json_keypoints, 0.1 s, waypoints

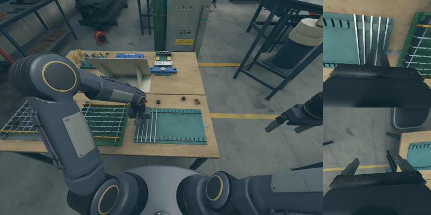R 294 -488 259, 0 0 -100, 0 100 0, 110. L 411 126 87, 0 1 -100, 0 100 1, 17. Base. Camera 46 1 722, 60 2 -80, 3 -100 0
{"right": {"points": [294.0, -488.4, 378.9, 293.8, -553.3, 258.9, 293.8, -423.3, 258.9]}, "left": {"points": [411.6, 125.6, 207.3, 411.5, 144.6, 87.4, 411.4, 107.8, 87.2]}, "base": [0.0, 0.0, 0.000]}

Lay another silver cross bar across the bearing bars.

{"right": {"points": [293.9, -488.4, 378.9, 293.8, -553.3, 258.8, 293.8, -423.3, 258.9]}, "left": {"points": [403.0, 76.2, 207.3, 402.8, 94.3, 87.2, 402.9, 57.6, 87.3]}, "base": [0.5, 0.3, 0.000]}
